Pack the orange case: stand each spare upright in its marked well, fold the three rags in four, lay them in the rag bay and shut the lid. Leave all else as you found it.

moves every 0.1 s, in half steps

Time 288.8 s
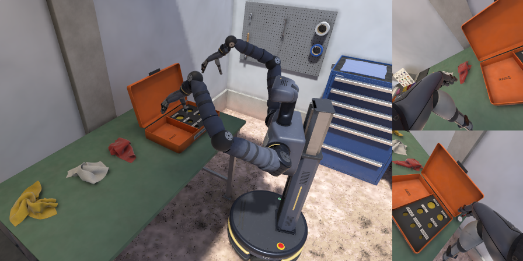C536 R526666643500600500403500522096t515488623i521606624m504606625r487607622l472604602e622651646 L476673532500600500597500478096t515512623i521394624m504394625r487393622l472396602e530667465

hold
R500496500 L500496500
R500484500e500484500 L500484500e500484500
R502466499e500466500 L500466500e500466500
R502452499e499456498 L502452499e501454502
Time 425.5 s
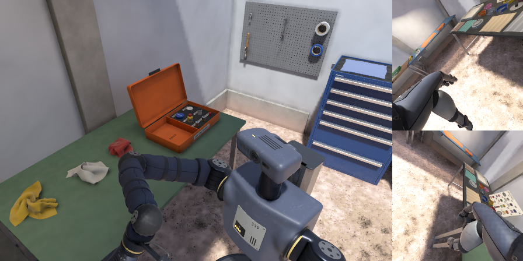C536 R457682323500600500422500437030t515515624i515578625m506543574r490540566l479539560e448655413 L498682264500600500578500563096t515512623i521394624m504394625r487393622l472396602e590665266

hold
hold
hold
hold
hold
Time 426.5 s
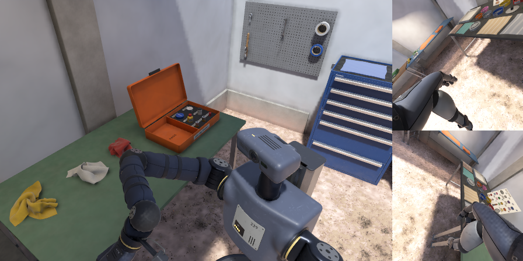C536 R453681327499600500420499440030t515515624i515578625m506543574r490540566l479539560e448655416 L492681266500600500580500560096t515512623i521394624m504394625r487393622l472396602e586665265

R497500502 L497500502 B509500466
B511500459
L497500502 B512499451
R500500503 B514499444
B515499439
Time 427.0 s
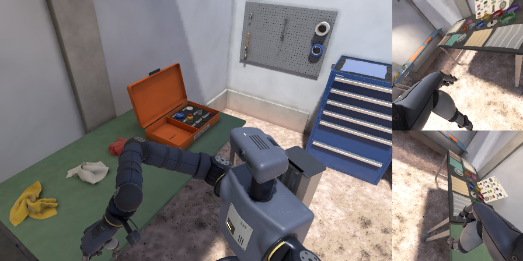C536 R436681346499600500410499456030t515515624i515578625m506543574r490540566l479539560e447655433 L464681279500600500589500545096t515512623i521394624m504394625r487393622l472396602e558665261

B516499434
L498500501 B518499429
B519499425
B519499422
R500500503 B520498418
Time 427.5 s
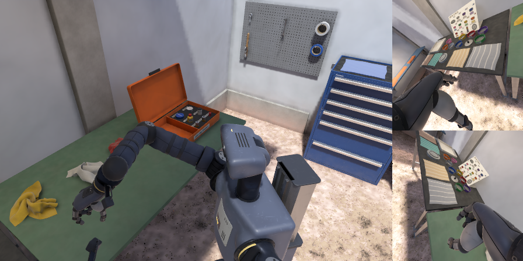C536 R418682380500600500402500482030t515515624i515578625m506543574r490540566l479539560e452655460 L426682308500600500598500519096t515512623i521394624m504394625r487393622l472396602e513665265

B521498416
B521498417
B520498418
B520498418
B520498419
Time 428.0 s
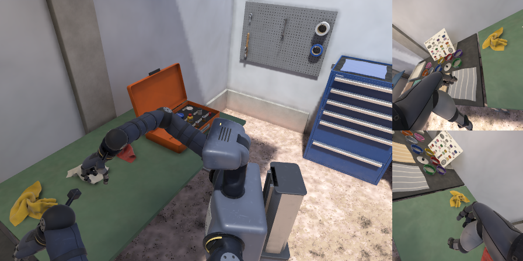C536 R410681423500600500401500513030t515515624i515578625m506543574r490540566l479539560e467655488 L395681352500600500599500487096t515512623i521394624m504394625r487393622l472396602e464665284

B520498422
B519498425
B517498430
B516498434
B515499440
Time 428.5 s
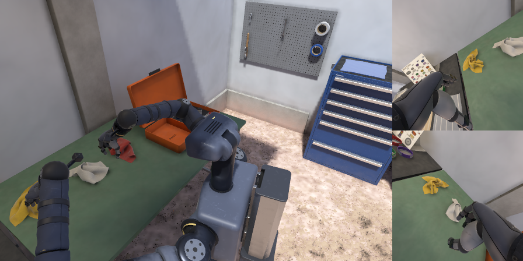C536 R413681460500600500408500539030t515515624i515578625m506543574r490540566l479539560e486655508 L380681396500600500592500461096t515512623i521394624m504394625r487393622l472396602e427665312

B513499446
R499500498 B511499452
B510499458
L502498496 B508499466
B506499474
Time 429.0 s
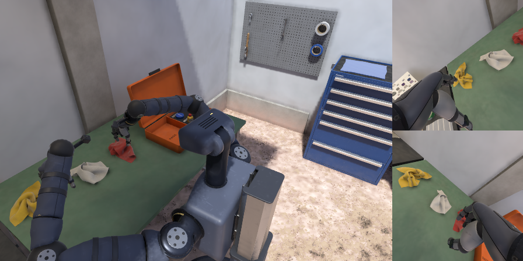C536 R419682481500600500415500553030t515515624i515578625m506543574r490540566l479539560e500655518 L377681422500600500585499448096t515512623i521394624m504394625r487393622l472396602e410665334

B504499482
R499498496 L499500496 B502499490
hold
L500500497
hold
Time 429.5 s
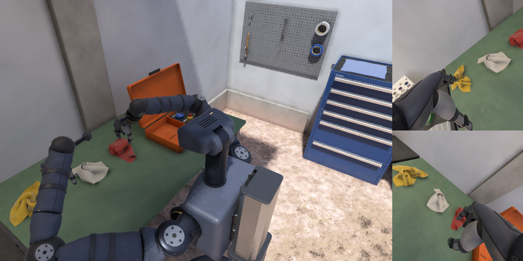C536 R421681483500600501416500555030t515515624i515578625m506543574r490540566l479539560e503655519 L377681425500600500584500446096t515512623i521394624m504394625r487393622l472396602e407665338

hold
hold
hold
hold
B502500500
B511500500
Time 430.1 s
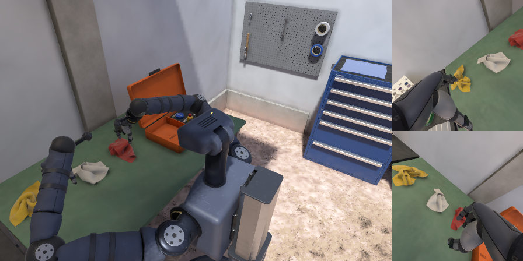C536 R421681484500600501416499555030t515515624i515578625m506543574r490540566l479539560e503655519 L377681426500600500584500445096t515512623i521394624m504394625r487393622l472396602e406665339

B526500501
B540500505
B548501508
B546501507
B537501506
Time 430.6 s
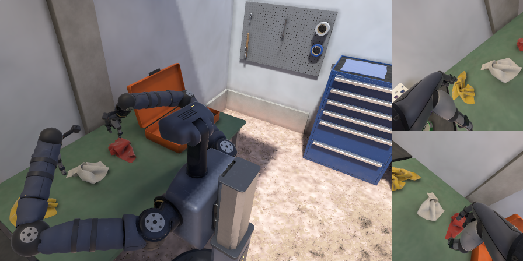C536 R404682497500600500417500556030t515515624i515578625m506543574r490540566l479539560e488655530 L360682439501600500583499445096t515512623i521394624m504394625r487393622l472396602e389665351

B521501505
hold
hold
hold
hold
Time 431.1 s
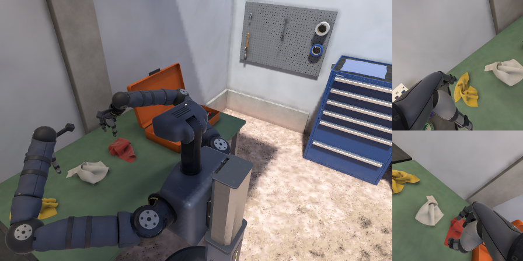C536 R400681497500600501416499555030t515515624i515578625m506543574r490540566l479539560e482655533 L356681439500600500584500446096t515512623i521394624m504394625r487393622l472396602e386665352

hold
hold
hold
hold
hold
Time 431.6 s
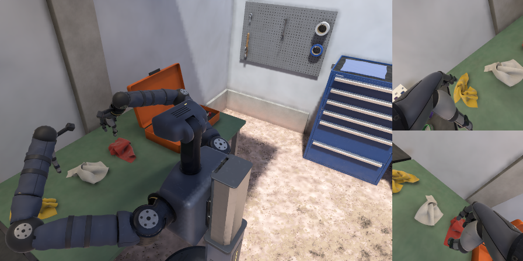C536 R400681498500600501416499555030t515515624i515578625m506543574r490540566l479539560e482655533 L356681440500600500584500445096t515512623i521394624m504394625r487393622l472396602e385665353

B500500500
Lm500502500
Li498500500m500519499r500511501l500502501
Li496500500m500544485r500542494l502524507
Li495500500m501554462r502563467l506554496
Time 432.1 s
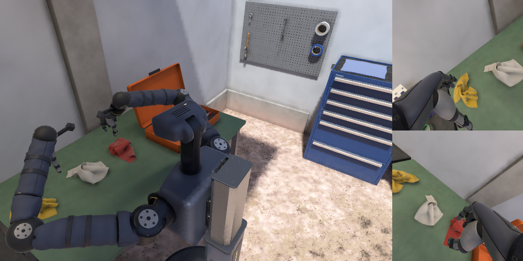C536 R400681498500600501416500555030t515515624i515578625m506543574r490540566l479539560e482655533 L356681440500600500584500445091t515512623i519394624m504419622r487412622l472404606e385665353

Lm502539457r503549448l507560467
Li498500500m501516471l504536455
Lm501503489l501509467
Lm501501494r500500496l500499486
Rt500501500i500499500 Lt500499500i500501500m500500495r500499495l501499494
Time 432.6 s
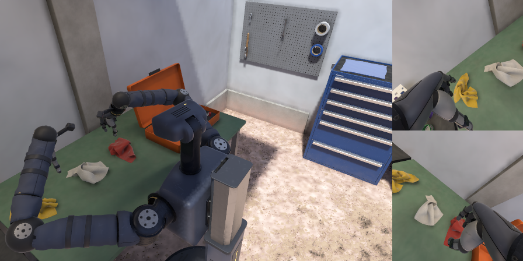C536 R400681498500600501416500555030t515515624i515578625m506543574r490540566l479539560e482655533 L356681440500600500584500445072t515512623i515395624m506456578r490461570l478462563e385665353

R498502501500498500500t500502500i500498500 L501502502t500491501i500509501
R497504502502494499500t501508499i501492499m500500499r500500499l500500499 L501504504500502500500t500486501i500512501
R493508508503488500500t500502500i500497500m500501500r500500501l500499500 L502510509500504500500t500485501i500515501
R490512510504482502500t500508499i500492499m500500499r500500499l500500499 L504514512500504500500t500487500i500514500
R487518513506476501500t499499500i499502500m500500501r500500501l500500501 L506518518500506500500t500487500i500513500
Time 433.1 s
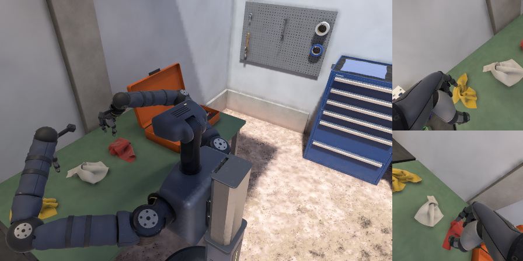C536 R398683499499600502412498548022t515521624i515572625m506544573r490540566l479539559e483657534 L356683442500600500583500444045t515495624i515413625m506457574r490460566l479461559e385666353

R482522516507472500500 L506520521500506500500t500487500i500512500
R479526519507468500500t500497501 L505526524500508500500t500494500i500506500
R479526519507466500500 L506530528500510500500t501481497i502519497m501500498r500499498l500499498
R480526520508466501500 L509534531500510500500t500498500i500502500m501500500r500499500l500499500
R480526520507466502500 L510538535500512500500t500499500i500502500m500500501l500500501
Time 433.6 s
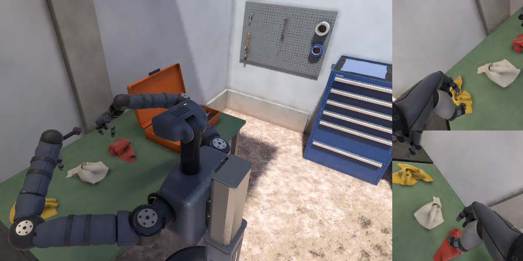C536 R393690504498600509402497520025t515519625i515575625m506543574r490540566l478539560e484663538 L358691449500600499578499437016t516475623i516433624m507457573r490459565l479460558e384669357

R480526520507464502500 L511540537500514500500t499506501i498493501r500500501
R479526519507464500500 L509542538501514502500
R479528519507466500500e502518506 L510542540501512502500
R479526519508466501500 L512542539500512500500i500499500
R480526520508466501500 L512542539502514499500
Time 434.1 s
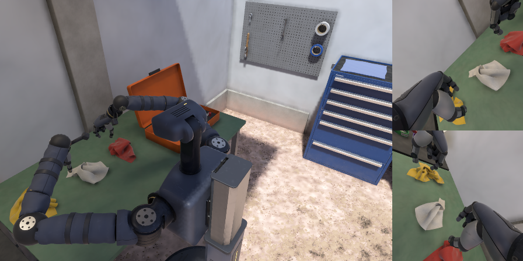C536 R388696509495599514401496491025t515519625i515575625m506543574r490540566l478539560e484669540 L360701458500600500571500429025t515481624i515426625m506457574r490459566l479461560e382673363

R480526520508464501500 L510544540502514499500
R479528519508464501500 L509544538500514500500e495514524
R479526519507466500500 L509542538500514500500e497510525
R482526519507466500500 L509542538501512502500
R482528519508464501500 L512542539501512502500
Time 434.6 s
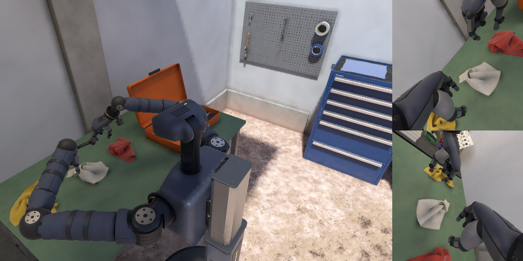C536 R382704515489597519410498456025t515519625i515575625m506543574r490540566l478539560e482676539 L363714469500600500560500420025t515481624i515426625m506457574r490459566l479461560e380678370

R481530517507464502500 L511540537500512500500
R484532515508464504500 L510542535500512500500
R487534513508466507500 L510542533500510500500
R490536510506466508500 L512542526
R492538509506466508500 L511538521501502502500
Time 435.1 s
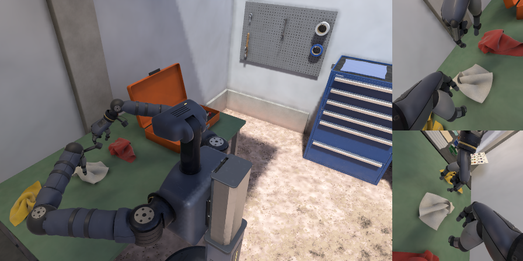C536 R377713519478595520429499430025t515519625i515575625m506543574r490540566l478539560e479684538 L366725478500600499552499415025t515481624i515426625m506457574r490459566l479461560e380683377

R489540509506466508500 L511536517503502500500
R489540509506466508500 L510532513
R490538507506466508500 L509530511
R493532508505470506500 L507526512
R493528508505474506500 L507524510
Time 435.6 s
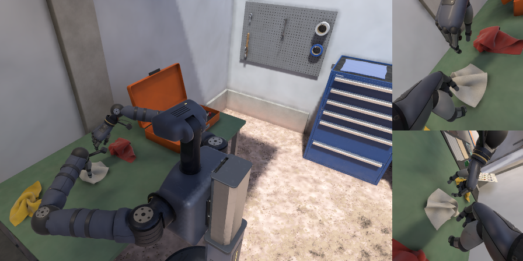C536 R374723521466592516454499411025t515519625i515575625m506543574r490540566l478539560e476692536 L369733482500600500552500414025t515481624i515426625m506457574r490459566l479461560e380688380

R495524506504480505500e491508492 L506518508e498500507
R495520504504484505500 L506516505
R497514502502488503500 L504510505
R498510501501490502500 L502508503
R498506501 L501504502
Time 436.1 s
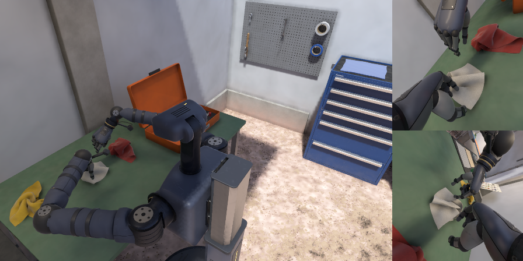C536 R373727522460591513467499406025t515519625i515575625m506543574r490540566l478539560e474694534 L370737484500600500552500414025t515481624i515426625m506457574r490459566l479461560e380689382

hold
hold
L500500500
L502502503500496500500
L505504506500492500500
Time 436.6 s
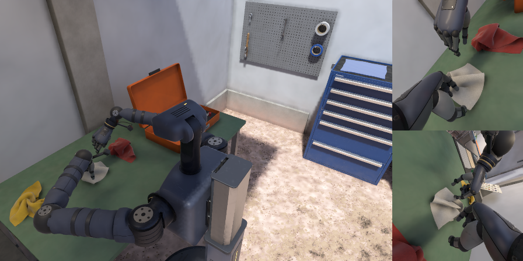C536 R372728522460591513468500405025t515519625i515575625m506543574r490540566l478539560e474694534 L370738485500600500553500415025t515481624i515426625m506457574r490459566l479461560e380689382

L507506510500486500500
L508508514500482500500
L511510517500480500500
L511510517498478501500
L512510516498480501500
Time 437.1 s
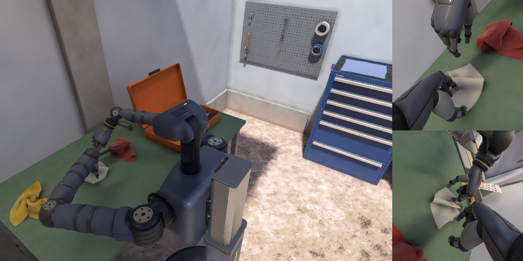C536 R372728522460591513468500405025t515519625i515575625m506543574r490540566l478539560e474694534 L373740488500600500567500426025t515481624i515426625m506457574r490459566l479461560e381690388

L510510513500484500500
L505516506500490500500
L502522503500494500500
L501526502
L500526500
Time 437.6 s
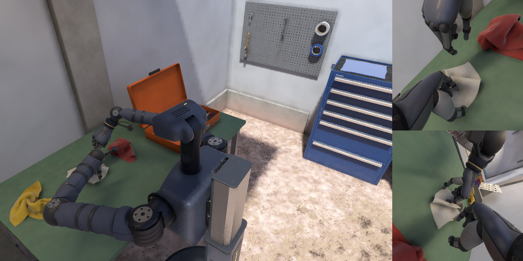C536 R372728522460591513468500405025t515519625i515575625m506543574r490540566l478539560e474694534 L374746490500600500572500431025t515481624i515426625m506457574r490459566l479461560e382692392

L500522500
L500518500
hold
hold
L502502499
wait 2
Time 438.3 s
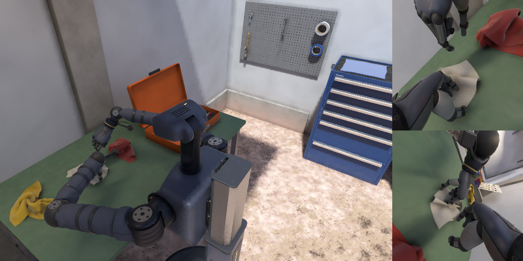C536 R372728522460591513468500405025t515519625i515575625m506543574r490540566l478539560e474694534 L374749490500600500572500431025t515481624i515425625m506457574r490459566l479461560e382695392

hold
Lt500495500i500504500
hold
Lt500495500i500504500
Lt500496500i500504500
Lt500496500i500504500
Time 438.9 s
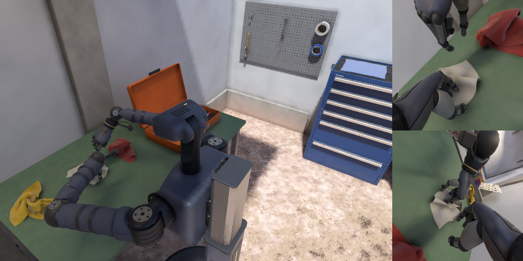C536 R372728522460591513468500405025t515519625i515575625m506543574r490540566l478539560e474694534 L374749490500600500572500431017t515475624i515429625m506457574r490459566l479461560e382695392

Lt500496500i500504500
Lt500496500i500505500
Lt500496500
Lt500496500i500505500
Lt500496500i500505500
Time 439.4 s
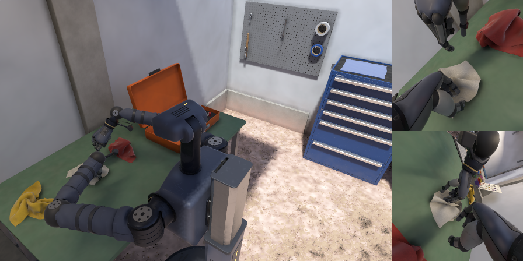C536 R372728522460591513468500405025t515519625i515575625m506543574r490540566l478539560e474694534 L374748490500600500572500431008t515469624i515435625m506457574r490459566l479461560e382695392

Lt500496500i500505500
Lt500496500i501505500
Lt500496500i501506500
Lt500495500i501506500
Lt500495500i501506500
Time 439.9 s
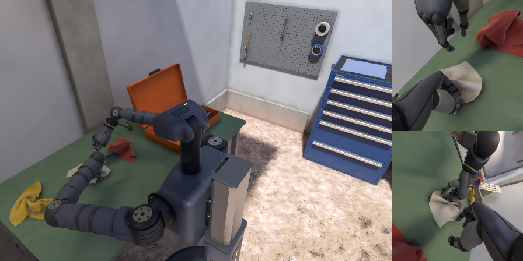C536 R372728522460591513468500405025t515519625i515575625m506543574r490540566l478539560e474694534 L374748490500600500572500431000t515463625i516442626m506457574r490459566l479461560e382695392

Lt500495500i501506500
Lt500495499i501507499
Lt500493499i501508498
Li501508498
Lt500494500
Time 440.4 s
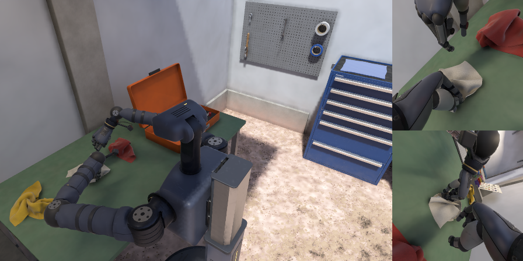C536 R373728522460591513468500405025t515519625i515575625m506543574r490540566l478539560e474694534 L374748490500600500572500431000t515458625i517448626m506457574r490459566l479461560e382695392

hold
Lt500497499i500503499
Lt501490497i501510497m500500498r500500498l500500499
Lt501486495i502514495m500500497r500500497l500500497
Lm500500497l501500497
Lm500500497r500500497
Lm500500497r500500497l501499498
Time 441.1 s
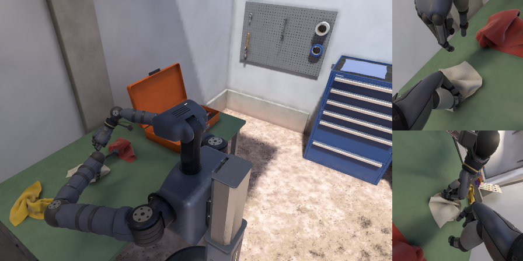C536 R373728522460591513468500405025t515519625i515575625m506543574r490540566l478539560e474694534 L374748490500600500572500431000t514458625i517449625m506456571r490460563l479461557e382694392

Lm500500497l500500498
Lm500500497r500500497l500500498
L499498498m500500497l500500498
L498488497m500500497r500500497l500499498
L495478494m500500497l500499498e497482492
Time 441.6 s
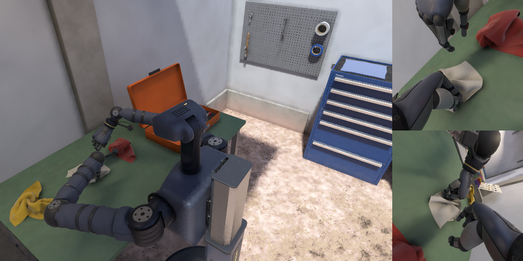C536 R372728522460591513468500405025t515519625i515575625m506543574r490540566l478539560e474694534 L374747490500600500572500431000t513458625i517449625m506456566r491460559l479460553e382694392

L495470494m500499498r499499498l500499498
L496466495m500499498
L496466495l500499499
L496470495r500499499
L496478495
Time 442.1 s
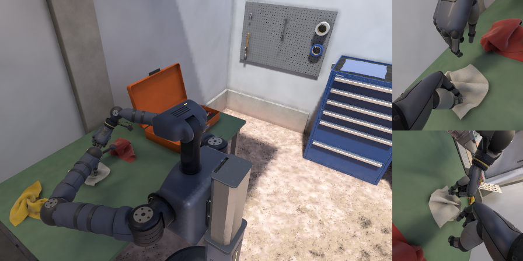C536 R372728522460591513468500405025t515519625i515575625m506543574r490540566l478539560e474694534 L373739488500600500572500431000t513458625i517449625m506455563r490459557l478458551e381689390

L498486497t502497499i500501500m500500503r500499502l501501502
Lm500501506r500501505l501502504
Lt502497499m500501507r500501506l501502505
Lt502495498i501503499m500501506r500501505l500501504
Ll500500503
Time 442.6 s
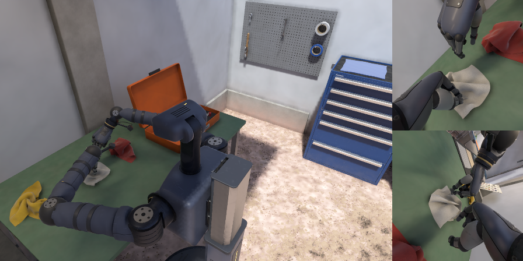C536 R372728522460591513468500405025t515519625i515575625m506543574r490540566l478539560e474694534 L372738488500600500572500431000t514460625i517449626m506457570r490459563l479461556e381689390

Lt501495498
Lt501497499i500499500m500500501r500500501
Lt501497499m500500502r500500501l500500501
Lt501497499r500500502
Ll500500501
hold
hold
L500498500
hold
hold
Lt501497499
Li500498500
hold
Lt501496499
hold
hold
hold
hold
hold
hold
hold
hold
hold
hold
Lt501497499
hold
hold
Lt501496499
hold
hold
hold
hold
hold
hold
hold
hold
hold
hold
hold
hold
hold
hold
hold
hold
hold
hold
hold
Lt501497499
hold
hold
Lt501496499
Lr500500499
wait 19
Lt500497499
hold
hold
hold
Lt501496499i500498500
Lm500500499
hold
hold
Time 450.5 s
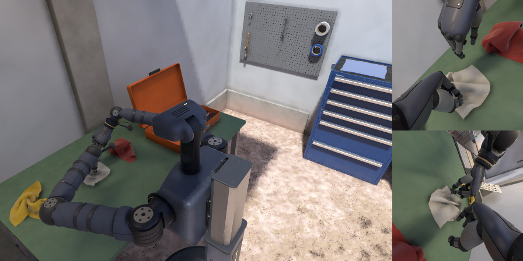C536 R372728522460591513468500405025t515519625i515575625m506543574r490540566l478539560e474694534 L372737488500600500572500431000t514462625i518450625m506457573r490459565l478461559e381689390

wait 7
Lt501497499
hold
Lt501499499i500494501m500500501
Lt500511502i500484504m500500513
Lt499528502i500464503m499484537
Lt500544500i504451499m499453548r500500501
Lt501538497i506464497m501441535
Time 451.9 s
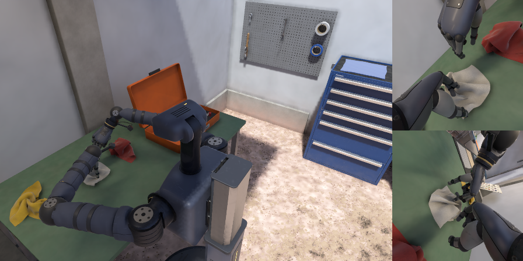C536 R372728522460591513468500405025t515519625i515575625m506543574r490540566l478539560e474694534 L372737488500600500572500431065t514497626i520409628m505426621r490460566l478461559e381689390

Lt502523496m501456512
Lt501510497i503490497m501479500
hold
hold
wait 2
Lt500499500i500501500
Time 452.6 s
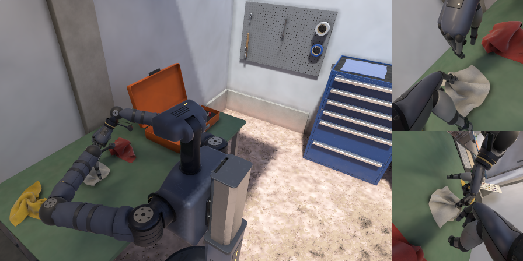C536 R372728522460591513468500405025t515519625i515575625m506543574r490540566l478539560e474694534 L372737488500600500572500431096t515513623i524394624m506394625r490459566l478461559e381689390

hold
L502500499500502500500t500487502i500507501m500508500
L502500499500506500500t500482502i500515501m500512500
L500500497500510500500t500484501i500515501m500512500
L498500494500516500500t500488500i500512500m500512500
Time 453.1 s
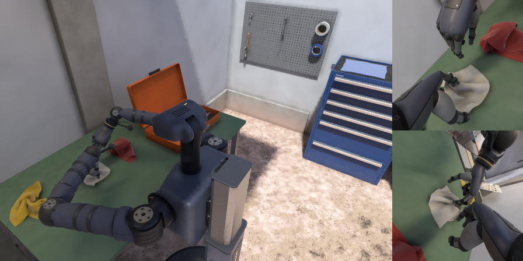C536 R372728522460591513468500405025t515519625i515575625m506543574r490540566l478539560e474694534 L372738487500600500568500427071t515494624i524410625m506407625r490459566l478461559e381689389

L498500494500520500500t500488500i500512500m500512500
L500502493500522500500t500487500i500512500m500512500
L498502491500524500500t500490500i500512500m500512500
L498500491500524500500t500498500i500505500m500511500
L498500491500524500500t500498500i500504500m500505500e498494484
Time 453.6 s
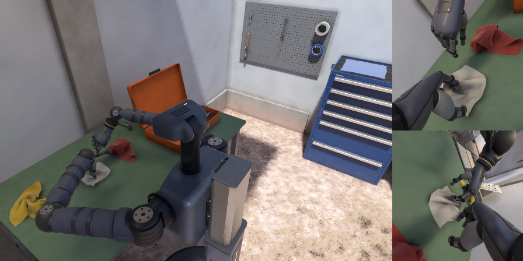C536 R372728522460591513468500405025t515519625i515575625m506543574r490540566l478539560e474694534 L372738485500600500551500414040t515481625i524426626m506426625r490459566l478461559e380690384

L500500493500524500500t500501500m501500500
L500500493500524500500t500495499i499505499m500501499r500500499l501500499
L500500493502524499500t500499500i500501500m500501500r500501500l501500500
L497502492502522499500t500495500i500502500m500503500r500500499
L497500492500522500500t500499500i500499500m500500501r500500501
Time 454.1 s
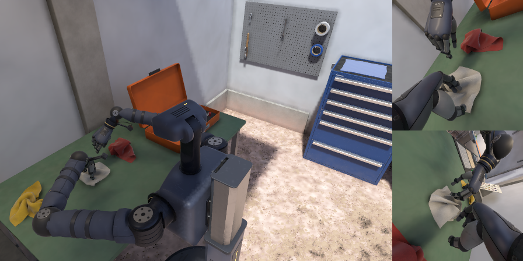C536 R372728522460591513468500405025t515519625i515575625m506543574r490540566l478539560e474694534 L371738483500600500531500405034t515477624i524430625m506428625r490460565l479461559e380690380

L500500493500524500500t500501500i500498500m500501500
L500500493500524500500t500502500i500498500
L498502491500524500500
L498500491500524500500
L500500493500524500500
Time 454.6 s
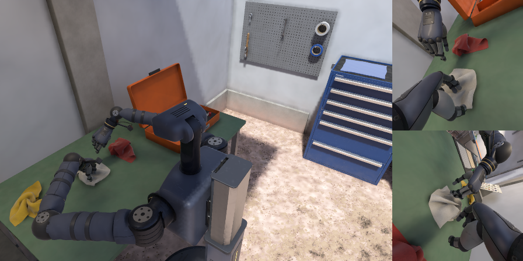C536 R372728522460591513468500405025t515519625i515575625m506543574r490540566l478539560e474694534 L371738481500600500509500400036t515479624i524428625m506428625r490460566l479461559e380691378

L500500493500524500500
L500502493500524500500
L500500493500522500500
L500502493500520500500
L499508496500518500500
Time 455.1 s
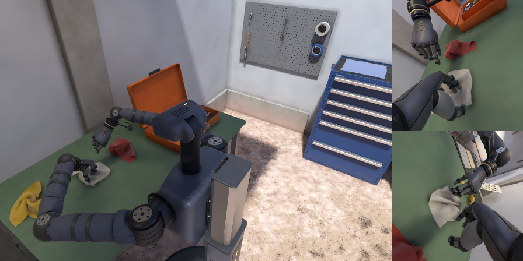C536 R372728522460591513468500405025t515519625i515575625m506543574r490540566l478539560e474694534 L371739479500600500489500401036t515479624i524428625m506428625r490460566l479461559e380694378

L500514497500512500500
L502522499
L499526498
L499524498e500502500
L500520500e500500500
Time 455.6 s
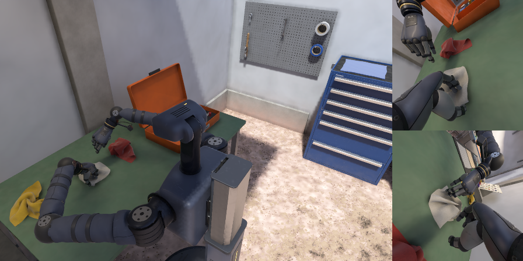C536 R372728522460591513468500405025t515519625i515575625m506543574r490540566l478539560e474694534 L371744479500600500485500401036t515479624i524428625m506428625r490460566l479461559e381696378

L500516500500500500500
L502518499m500499500
L500516500
L500512500
L500506500
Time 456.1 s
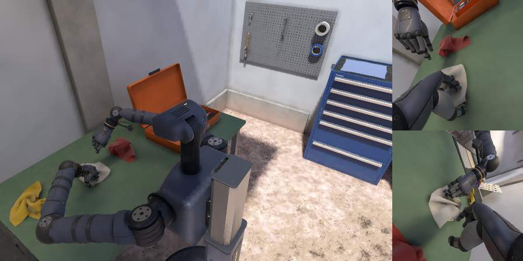C536 R372728522460591513468500405025t515519625i515575625m506543574r490540566l478539560e474694534 L371748479500600500485500401036t515479624i524428625m506427625r490460566l479461559e381698378

hold
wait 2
Lt500493500i500507500m500507500
Lt500498500i500501500m500501500
Lt500494499i500503499m500503499r500500498l500500499
Lt500496500i500505500m500505500r499500500l500500501
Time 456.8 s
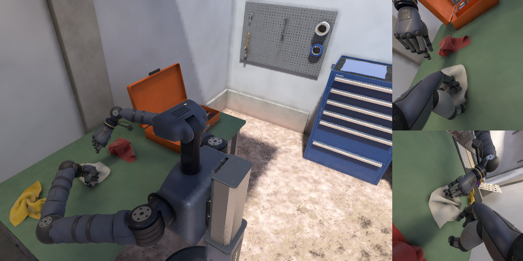C536 R372728522460591513468500405025t515519625i515575625m506543574r490540566l478539560e474694534 L371748479500600500485500401027t515474624i524432625m506431625r490460565l479460559e381698378

Li500503500m500504500
Lt500497501i500503501m500504501r500500501
Lt499500500i499500500m500501500
Lt500495498i499503499m500503499r500500498l500500499
Lt501490497i499506498m500506498r500500497l500500497
Lr500500497
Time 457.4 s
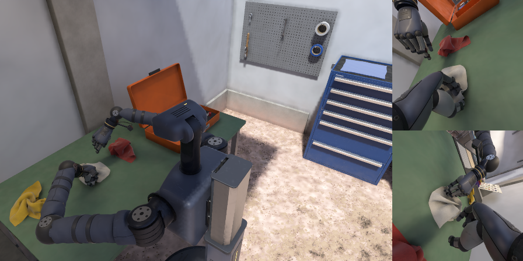C536 R372728522460591513468500405025t515519625i515575625m506543574r490540566l478539560e474694534 L371748479500600500485500401017t515468623i523436625m506437625r490460565l479460559e381698378

Lr500500497l501500497
Lr500500497
Li500501500r500500497l501499498
Lt500498500r500500497l500500498
Li500502500m500501500l500500498
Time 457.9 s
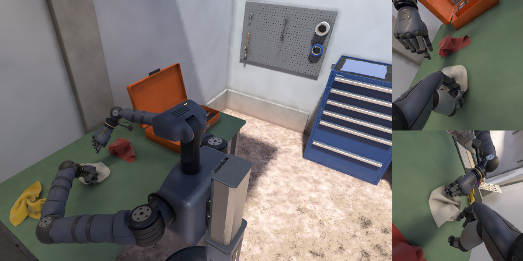C536 R372728522460591513468500405025t515519625i515575625m506543574r490540566l478539560e474694534 L371749479500600500485500401005t516461622i523440624m506441624r490460560l479460554e381698378

Lr500499497l500500498
Lt500498500i500502500m500502500l500499498
Li500503500l500499498
Lt500497499r500499499
Lt500496499i500504499m500502499l500499499
Lm500503499r500499499
Lr500499499
hold
Rt500499500i500501501 Lr499499499
Rt500493501i501505501m499501508 Lt501496499
